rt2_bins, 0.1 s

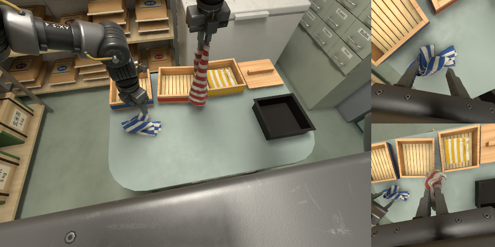R 598 -160 320, 14 0 -99, 7 -100 1, 10. L 531 100 122, 0 0 -100, -77 -64 0, 59. Camera 115 -12 682, 48 -9 -87, -18 -98 0

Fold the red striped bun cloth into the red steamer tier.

0 134 128 128 128 127 125 243 128 128 128 128 128 128 117
